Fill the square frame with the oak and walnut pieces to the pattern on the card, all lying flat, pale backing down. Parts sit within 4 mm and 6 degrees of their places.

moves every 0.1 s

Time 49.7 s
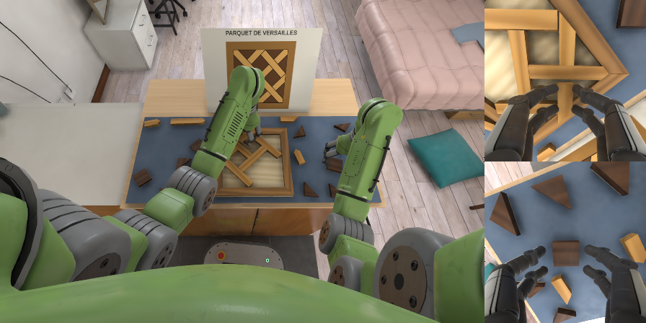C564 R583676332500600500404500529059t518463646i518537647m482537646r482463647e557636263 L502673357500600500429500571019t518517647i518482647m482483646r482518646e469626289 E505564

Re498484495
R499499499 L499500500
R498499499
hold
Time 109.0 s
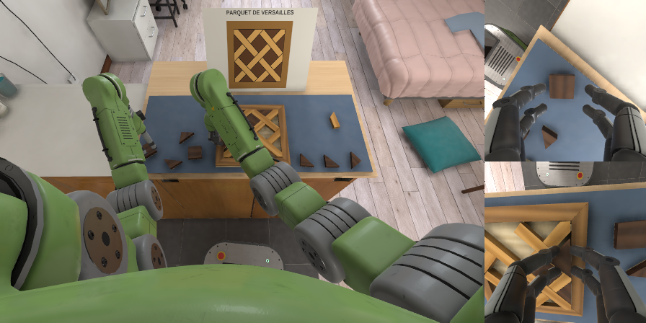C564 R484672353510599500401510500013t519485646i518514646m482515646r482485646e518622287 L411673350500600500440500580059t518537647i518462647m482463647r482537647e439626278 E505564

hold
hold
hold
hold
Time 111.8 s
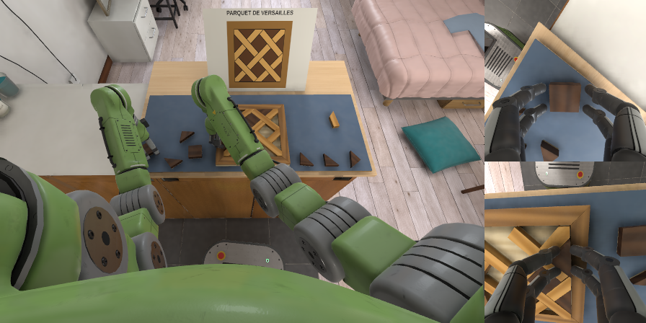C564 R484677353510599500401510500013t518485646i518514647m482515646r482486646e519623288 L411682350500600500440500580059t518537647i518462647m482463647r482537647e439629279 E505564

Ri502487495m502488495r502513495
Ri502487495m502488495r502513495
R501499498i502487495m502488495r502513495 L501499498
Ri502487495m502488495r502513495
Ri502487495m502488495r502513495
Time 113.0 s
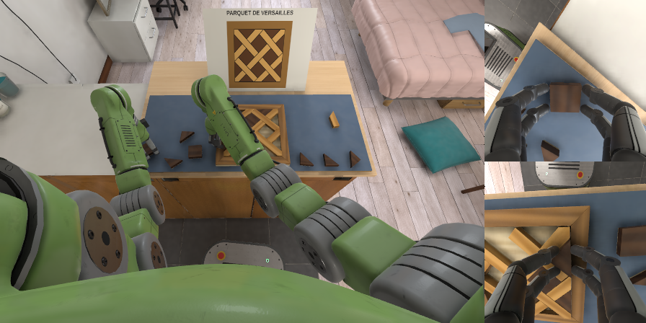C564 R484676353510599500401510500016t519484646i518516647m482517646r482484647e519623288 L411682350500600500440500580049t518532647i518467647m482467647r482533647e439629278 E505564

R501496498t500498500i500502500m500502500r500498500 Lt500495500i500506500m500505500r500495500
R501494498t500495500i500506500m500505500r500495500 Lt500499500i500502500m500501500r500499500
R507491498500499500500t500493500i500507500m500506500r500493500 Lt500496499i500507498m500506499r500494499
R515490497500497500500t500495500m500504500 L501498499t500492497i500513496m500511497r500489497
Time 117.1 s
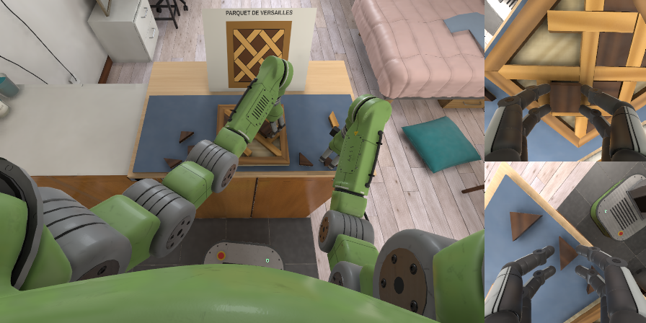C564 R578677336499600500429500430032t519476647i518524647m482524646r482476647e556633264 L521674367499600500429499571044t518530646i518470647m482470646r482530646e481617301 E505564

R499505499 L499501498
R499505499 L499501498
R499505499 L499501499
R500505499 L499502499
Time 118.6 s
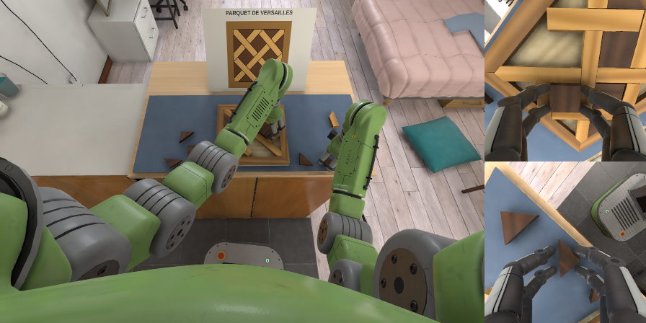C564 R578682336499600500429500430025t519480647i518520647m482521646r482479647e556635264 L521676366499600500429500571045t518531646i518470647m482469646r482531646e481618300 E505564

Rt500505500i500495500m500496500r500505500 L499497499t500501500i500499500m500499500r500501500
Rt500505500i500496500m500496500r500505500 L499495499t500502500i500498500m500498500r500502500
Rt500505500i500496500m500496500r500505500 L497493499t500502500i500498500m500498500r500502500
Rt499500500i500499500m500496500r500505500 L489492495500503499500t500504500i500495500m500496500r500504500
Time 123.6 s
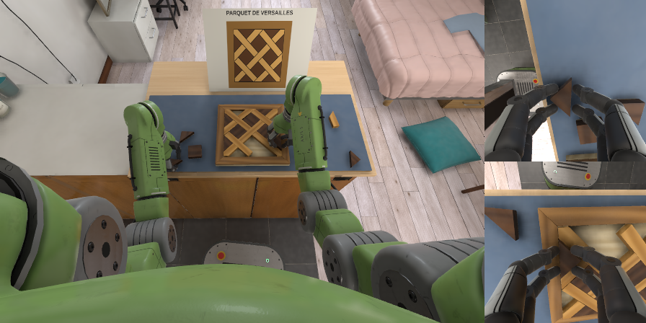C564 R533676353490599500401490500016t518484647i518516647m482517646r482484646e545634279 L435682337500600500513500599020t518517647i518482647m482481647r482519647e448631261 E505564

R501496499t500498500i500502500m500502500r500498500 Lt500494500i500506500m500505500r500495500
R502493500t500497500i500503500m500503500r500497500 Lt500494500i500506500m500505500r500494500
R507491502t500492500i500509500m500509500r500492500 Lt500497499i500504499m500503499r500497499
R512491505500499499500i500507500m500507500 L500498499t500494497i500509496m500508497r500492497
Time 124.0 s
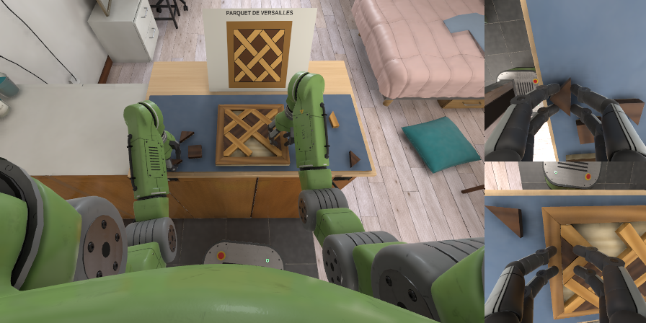C564 R535674354490599500401490500027t518479647i518522647m482523646r482479646e546633280 L435682337500600500513500599014t518515648i518484648m482483647r482516647e448631261 E505564

R521494509500498499500m500504500r500494500 L500492499t500491496i500514494m500513495r500488495
R529496512500498499500t500498500 L502484500t500490495i500515493m500514494r500486494
R534499514500498498500 L510478507500499500500i500514494m500513495
R536499515501497498500 L518477516499498501500
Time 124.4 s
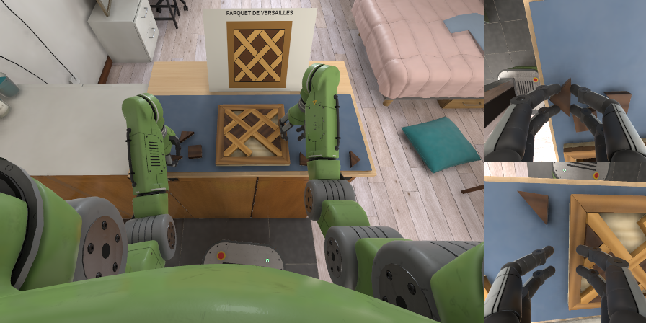C564 R547673360492600500400492497034t518475647i518525647m482525646r482475647e549630284 L438675339500600500512500599012t518514646i518486646m482485646r482515646e448629263 E505564

R536499516501497498500 L530483528498498500500i500513495
R537499517501497498500 L540491537498498500500
R536500517500497497500 L546496543498498500500
R537499516500497497500 L550498546498497500500
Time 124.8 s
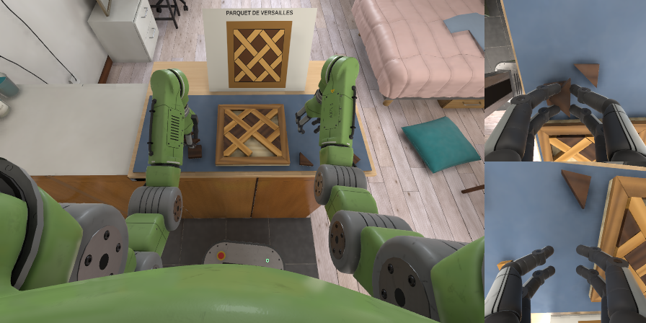C564 R562673367495600499400495492034t518475647i518525647m482525646r482475647e555625291 L455672355499600496509504600011t518513646i518486646m482485646r482514646e451625279 E505564

R537499515501497498500 L552498547498497499500
R536498516501497498500 L552498547499497499500
R536498516501497498500 L552498547499497499500
R535499515501497498500 L550499547499497500500
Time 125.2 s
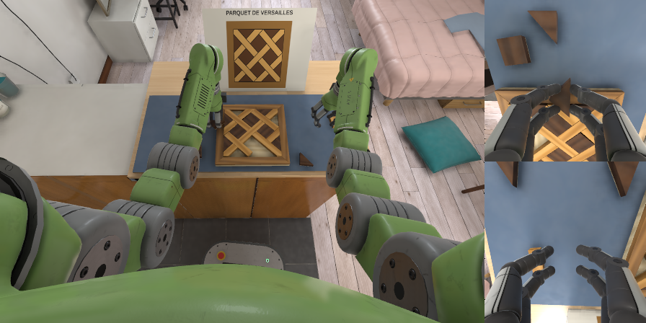C564 R578673374497600499401497487034t518475647i518525647m482525646r482475647e561619298 L476672375499600491504509600011t518513646i518486646m482485646r482514646e460617301 E505564

R532502513501498498500 L545498543499497500500
R527505511501498498500 L539498536500497499500
R520506508501498498500 L529500527501498499500e518458535
R512505504 L519503517501499499500
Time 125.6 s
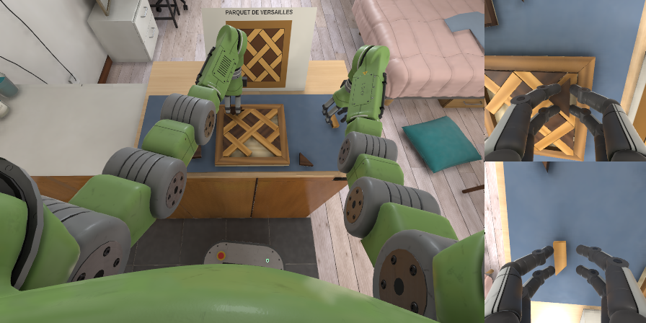C564 R588675378499600500401499484034t518475647i518525647m482525646r482475647e566612303 L491672388499599489501511599011t518513646i518486646m482485646r482514646e470599320 E505564

R508504502 L512504511501499499500
R504502501 L506502505
L502499500502499499500
R499500498500500499500
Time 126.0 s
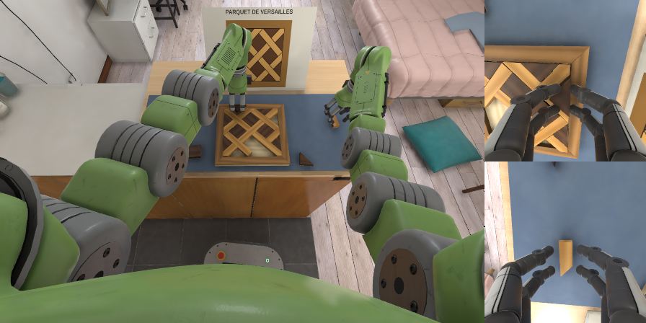C564 R590676379499600500401499484034t518475647i518525647m482525646r482475647e568610305 L494673391499599489500511599012t518513646i518485647m482485646r482514646e473590326 E505564

R499499498
L498499497
hold
Lt500492497r500489496
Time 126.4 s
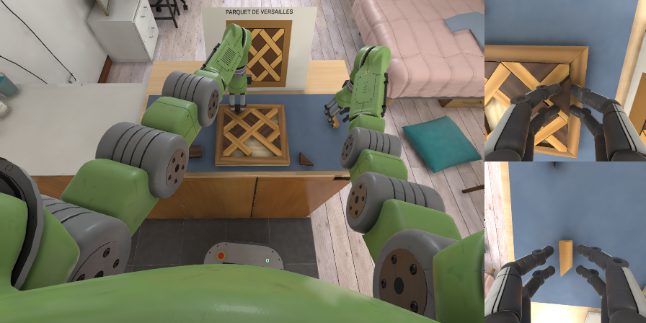C564 R591676379500600500401500484034t518475647i518525647m482525646r482475647e568610305 L494673391500599490500510599012t518513646i518485647m482485646r482514646e473590325 E505564

hold
hold
hold
R498498497
hold
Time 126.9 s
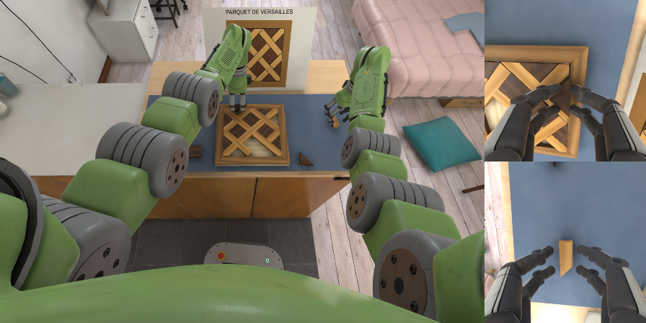C564 R590676379500600500401500484034t518475647i518525647m482525646r482475647e568611305 L494673391500599490500510599012t518514646i518486647m482485646r482514646e473590325 E505564

R498498498
hold
hold
hold
R499501499
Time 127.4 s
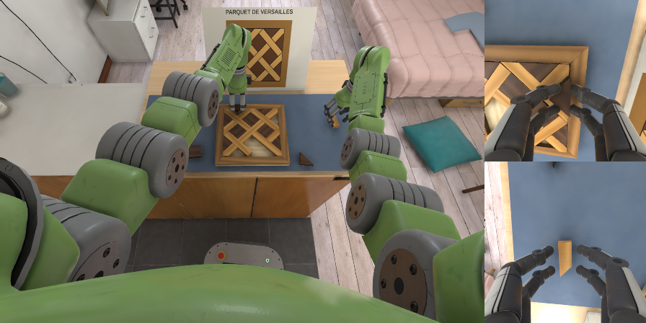C564 R590676379500600500401500484034t518475647i518525647m482525646r482475647e568611305 L494673391500599490500510599012t518514646i518486647m482485646r482514646e473590325 E505564

R499503499 L498499496
R498504499 Le499500501
L498499497e499499500
R499500498 Le500498501
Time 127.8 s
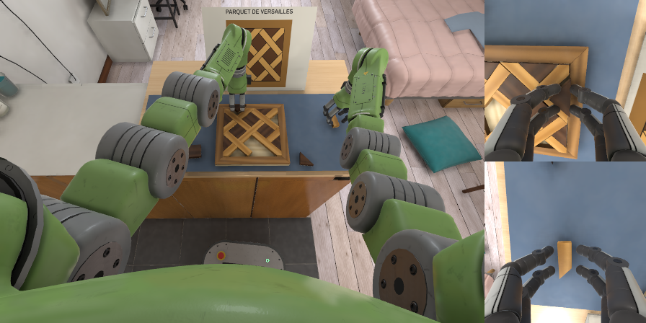C564 R590677379500600500401500484034t518475647i518525647m482525646r482475647e568610305 L494673391500599490500510599012t518514646i518486647m482485646r482514646e473590325 E505564

hold
hold
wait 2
R499500498 L498499496
R499502498 L497499495501501499500
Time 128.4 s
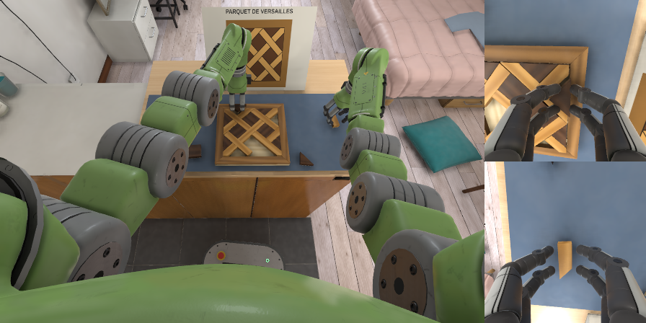C564 R590678379500600500401500484034t518475647i518525647m482525646r482475647e568611305 L494673391500599490500510599012t518514646i518486647m482485646r482514646e473590325 E505564

R499504498500499500500 L497499495502501499500
R499504498 L498500495e499507495
R499504498 L498500496e500498501
R499503499 L499501497e501495502
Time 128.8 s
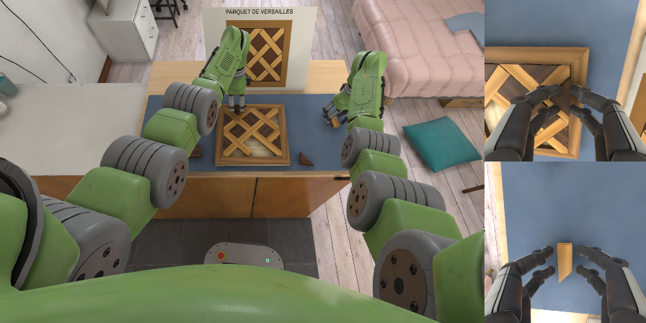C564 R590680379500600500401500483034t518475647i518525647m482525646r482475647e568610305 L494674391500600492501508600012t518514646i518485647m482485646r482514646e472595323 E505564

R499503499 L499503497
L499502496
L498502495
hold
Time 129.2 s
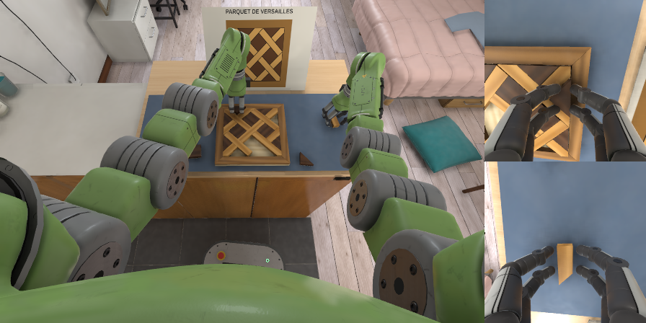C564 R590681379500600500401500483034t518475647i518525647m482525646r482475647e568610305 L494675390500600491501509600012t518514646i518486647m482485646r482514646e472595322 E505564

L499500497
L499500497
hold
hold
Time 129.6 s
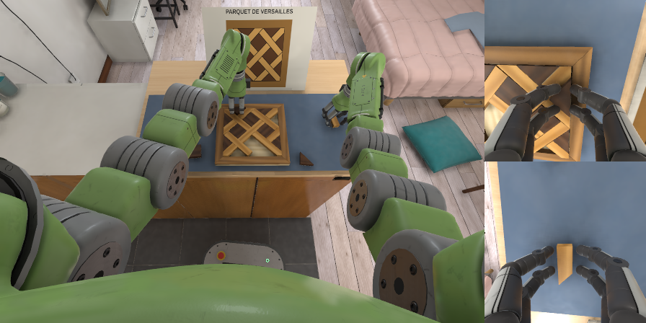C564 R590681379500600500401500483034t518475647i518525647m482525646r482475647e568610305 L494676390500600492501508600012t518514646i518486647m482485646r482514646e472595323 E505564

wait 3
Rt500505500i500495500m500495500r500505500 Lt500496498i500507497m500507497r500494498
L499498497t500501500i500501500m500501500r500499500
Rt500505500i500495500r500505500 L499497497i500499500m500499500r500501500
Rt500505500i500495500m500495500r500505500 L498496497t500501500i500498500m500498500r500501500
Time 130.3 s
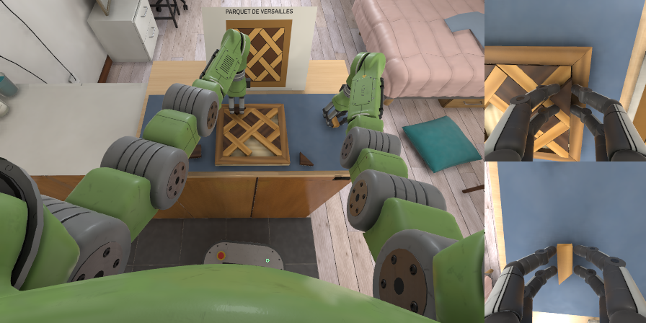C564 R590681379500600500401500483025t518480647i518521647m482521646r482479647e568610305 L494675390500600492501508600015t518516647i518484647m482484647r482516647e472595322 E505564

Rt500505500i500495500m500495500r500505500 L498495497t500501500i500498500m500498500r500502500
Rt501500500i500499500r500505500 L498493497t500502500i500498500m500498500r500502500
Rt500502499i500495499m500497499r500503499 L494491495501498501500t500507500i500492500m500492500r500507500
R499497498t500506498i500490497m500492497r500508497 L487490491501495501500t500507500m500493500
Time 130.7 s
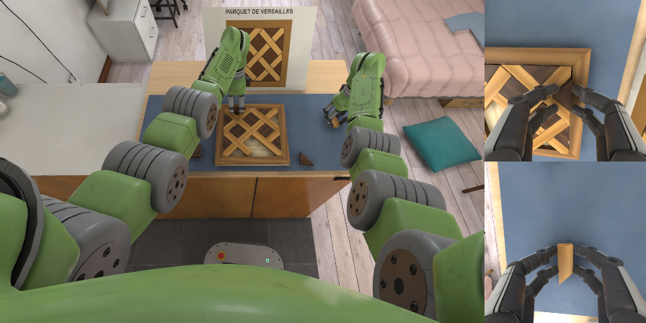C564 R590681379500600500401500483022t519481647i518519647m482519647r482482647e568610305 L493673390500600492500508600022t518519647i518481647m482480647r482519647e471597321 E505564

R499491498t500510496i500485494m500487495r500513495 L480494487500492500500i500495500m500496500
R498483497501499500500t500510496r500513495 L474497484500490500500
R491477494501494500500 L470499482501488501500
R482477490500486500500i500487495 L468499481501487501500
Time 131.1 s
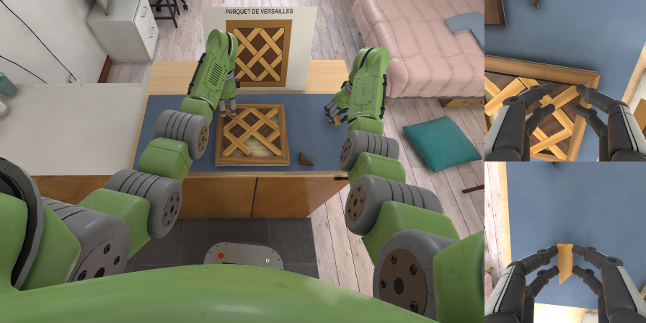C564 R589675379500600501402500480019t519483646i518518647m482518646r482482646e567612303 L483671384501600494486506599032t518524647i518476647m482476647r482523647e465607312 E505564

R471483486499477500500 L467500481501486501500
R463491482499469500500 L467500481501486501500
R456497479499464500500 L467500481500487501500
R452499478500461500500 L467500481500487501500
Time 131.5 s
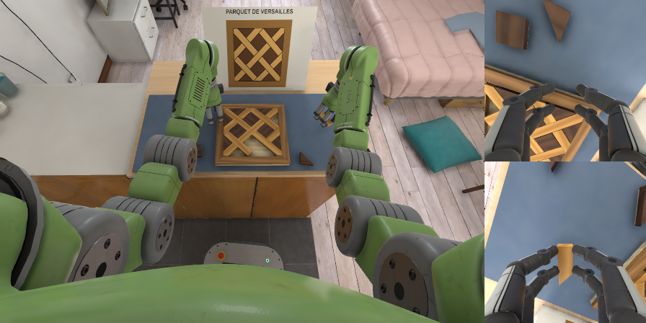C564 R575671372500600500418500442019t518483646i518518647m482518646r482482646e560619297 L470671377501600496467504594032t518524647i518476647m482476647r482524647e458614303 E505564

R451500477500459500500 L467500482501486501500
R451500477499459500500 L468500482501486501500
R452500477499459500500 L468500482501487501500
R452500477499459500500 L469500482501487501500
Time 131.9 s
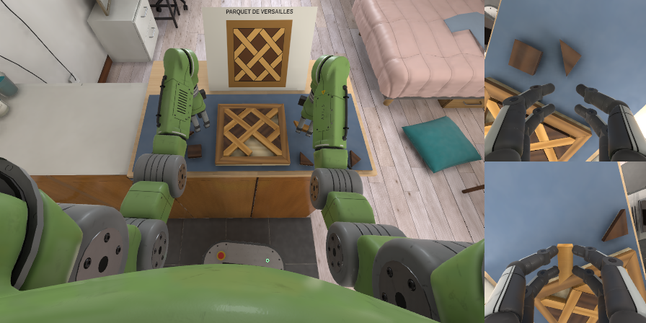C564 R554671363500600501465501406019t518483646i518518647m482518646r482482646e551625288 L456671370501600498448502586032t518524647i518476647m482476647r482524647e452619294 E505564

R452500477500460500500 L471504483501488501500
R452500477500460500500 L475507485501489500500
R452500477499460500500 L481509488501492500500
R453500478499460501500 L487509492501495501500
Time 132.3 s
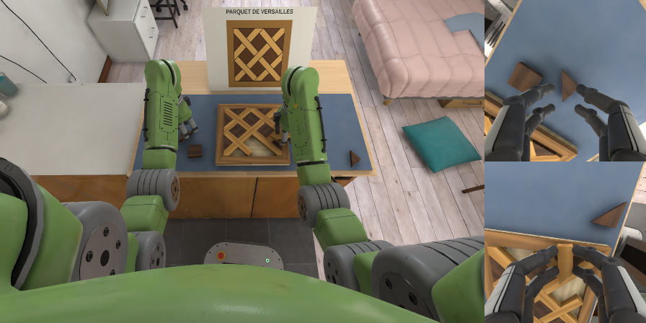C564 R534671354501600501523500403019t518483646i518518647m482518646r482482646e543627280 L446674364501600500436500576032t518524647i518476647m482476647r482524647e449623288 E505564

R457500480499463501500 L493506496500497501500
R462500482500468501500 L498502498
R471503485500475501500
R481506490500483500500
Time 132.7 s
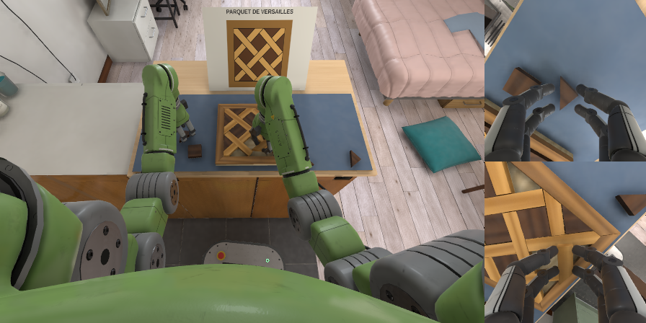C564 R517671347500600501566500425019t518483646i518518647m482518646r482482646e539628275 L444676363500600500433500575032t518524647i518476647m482476647r482524647e448624287 E505564

R491505494500492500500
hold
R501500499500500501500
hold
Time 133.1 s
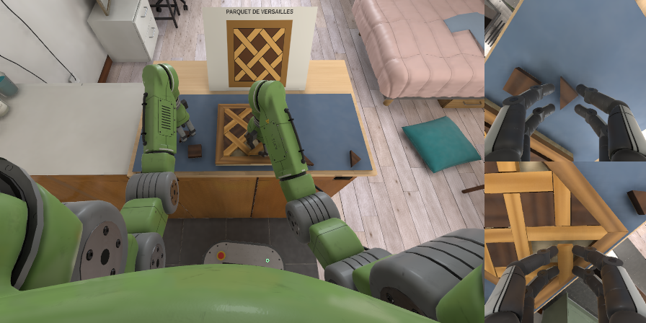C564 R515673346500600501571500430019t518483646i518518647m482518646r482482646e538628274 L444676363500600500434500575032t518524647i518476647m482476647r482524647e448624287 E505564

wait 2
R500499499
hold
R501499500
hold
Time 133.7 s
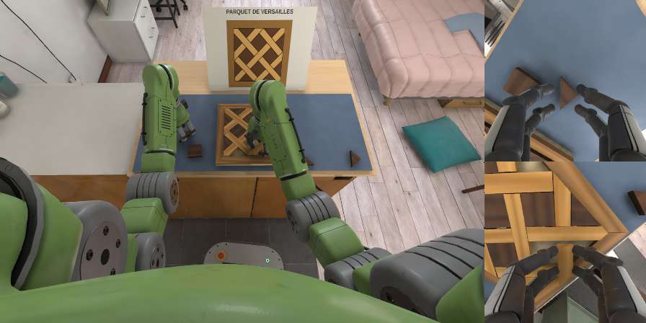C564 R515673346500600501571500430019t518483646i518518647m482518646r482482646e538628274 L444676363500600500434500575032t518524647i518476647m482476647r482524647e448624287 E505564

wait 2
R501500499 L501500499
R501501499 L501502499
R501502499 L500504500
R500502499 L500505500
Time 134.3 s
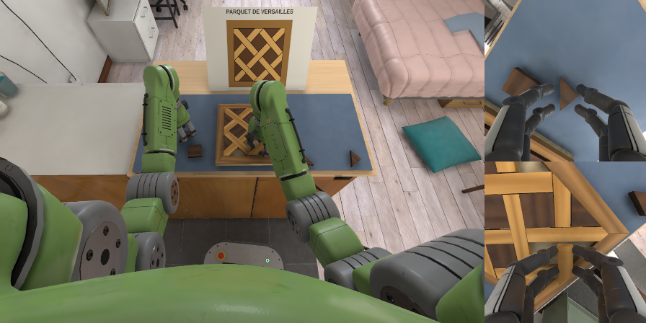C564 R515674346500600501571500430019t518483646i518518647m482518646r482482646e538628274 L444677364500600500434500575032t518524647i518476647m482476647r482524647e448624287 E505564

R500502499 L500505499
R501502499500499500500 L501505498
R501502499 L501505499
R501503500500500500500 L501505499
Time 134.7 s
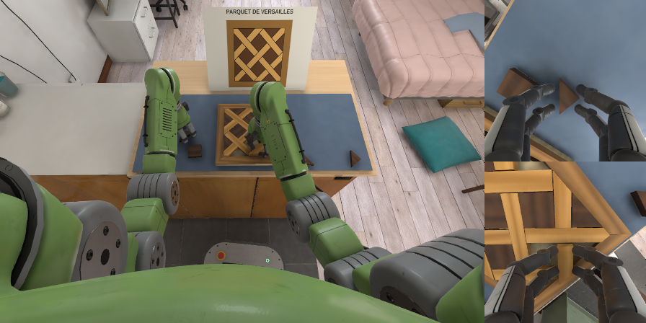C564 R515675346500600500571500430019t518483646i518518647m482518646r482482646e538629274 L444679364500600500434500575032t518524647i518476647m482476647r482524647e448625287 E505564

R500503500 L500505499
R500502500
L500500499
R501500498
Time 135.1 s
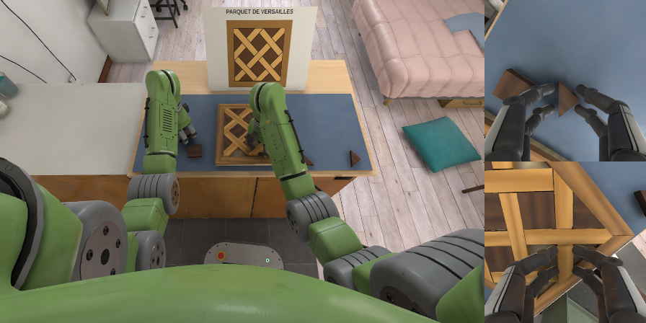C564 R515676347500600500571500430019t518483646i518518647m482518646r482482646e538629274 L444681364500600500434500575032t518524647i518476647m482476647r482524647e448626287 E505564

R501501498
hold
R500501499
hold
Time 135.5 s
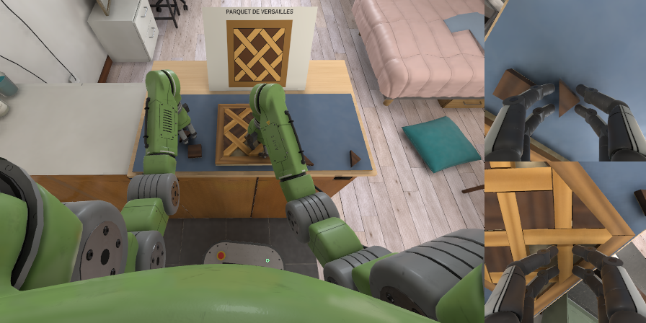C564 R515676346500600500571500430019t518483646i518518647m482518646r482482646e538629274 L444681364500600500434500575032t518524647i518476647m482476647r482524647e448626287 E505564

hold
R501498499t500507497i501489496m501490496r501510496 Lt500498500i500503500m500502500r500498500
Rt500503499i500496499m500496499r500504499 Lt500495500i500506500m500505500r500495500
R501498499t500499500i500501500m500501500r500499500 Lm500505500r500495500
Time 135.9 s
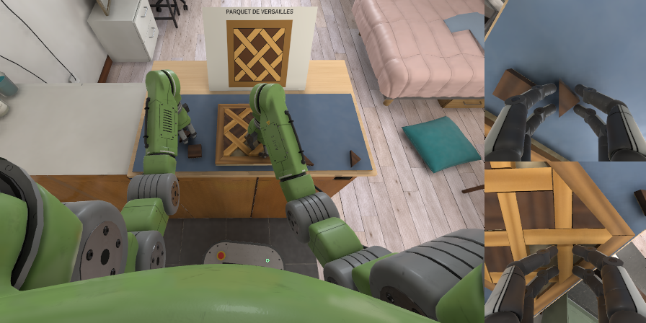C564 R515676346500600500571500430020t518482646i518519647m482518646r482482646e538629274 L444681364500600500434500575025t518521647i518479647m482479647r482521647e448626287 E505564

R500498499t500499500i500501500m500501500r500499500 Lt500495500i500506500m500505500r500495500
R500495499t500498500i500502500m500502500r500498500 Lt500495500i500506500m500505500r500495500
R501492499500501500500t500498500i500502500m500502500r500498500 Lt500495500i500506500m500505500r500495500
R506489498500506500500t500496500i500504500m500504500r500496500 Lt500495500i500503500m500502500r500499500
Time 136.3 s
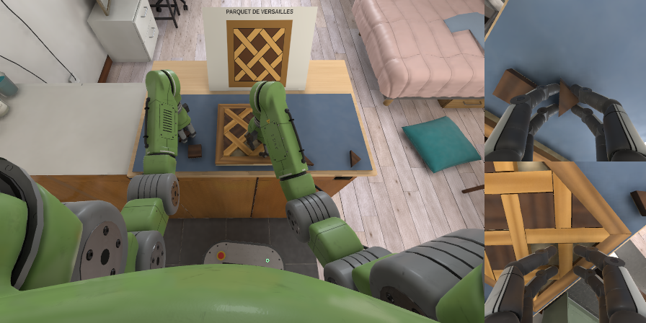C564 R515674346500600500570500429025t518480646i518521647m482521646r482480647e538628274 L444681364500600500434500575015t518515647i518484648m482483647r482518647e448626287 E505564

R511489497500512500500m500503500 L501498499t500495500i500501499m500500499
R518492495500521500500r500497500 L501491499t500498499i500506498m500505498r500494498
R524496494500528500500t500499500m500501500 L502483498500501500500t500495497i500512495m500511496r500488496
R528499493499532500500t500499500e505504497 L509478495500504500500t500495497i500514495m500512496r500488496e503490498
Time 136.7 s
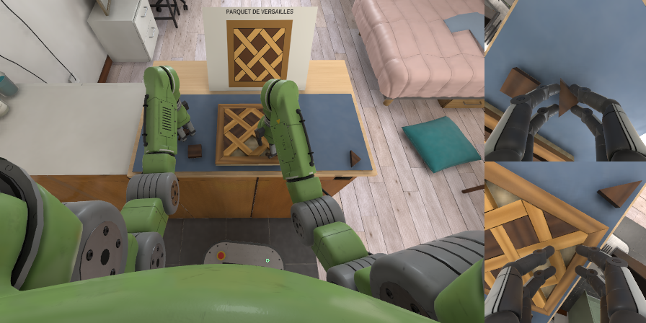C564 R524671344500600501543501410031t518477646i518524647m482523647r482476647e541629272 L444676363500600500434500575012t519514646i518485647m482484646r482517647e449625286 E505564

R530500492499534500500 L519478491501508500500i500512496e506492493
R531500492500535500500 L533483485502513500500i500511496m500510497e510498486
R531500492500536500500 L543490480502517500500t500493497i500511496m500511496r500487495e513503481
R531499493500536499500 L550496477502520501500t500492497i500513495m500512496r500486495e513504479
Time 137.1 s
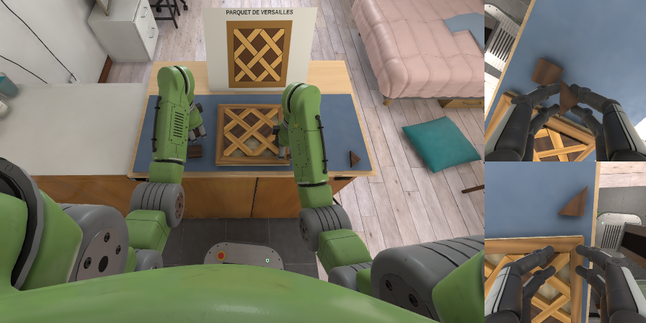C564 R536672342499600500492500400032t518476646i518524647m482524647r482476647e545632269 L459671357500600504451497587011t519513646i518486647m482484646r482517647e452624281 E505564

R530500492499536499500 L554499477503521501500i500514494m500513495r500484494e513504479
R530500493500535500500 L555500476503522501500e512503480
R529500493500535500500 L554500476503522501500
R527504493500533499500 L550500477502520501500r500485494
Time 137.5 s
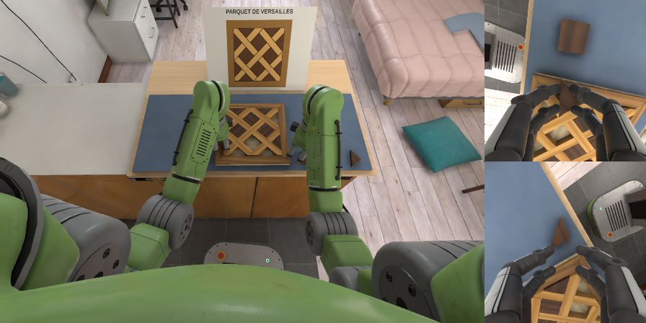C564 R549671339500600500443500418032t518476646i518524647m482524647r482476647e548634266 L482670347499600509481491598011t519513646i518486646m482485646r482516647e457625272 E505564

R524507494499528499500 L545499480502518500500
R518509495500521500500 L534503485501514500500
R512509497500515500500 L523507490501509500500
R506506498500508500500 L511505494501505500500
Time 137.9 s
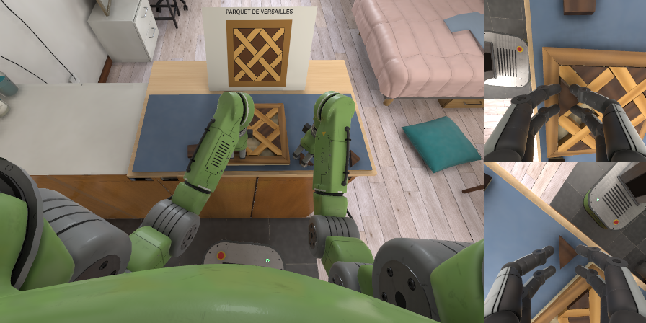C564 R556676337500600500422500437032t518476646i518524647m482524647r482476647e550637264 L495672342499599511499489599011t519513646i518486646m482485646r482516647e460626269 E505564

hold
L499500499500500499500
hold
hold
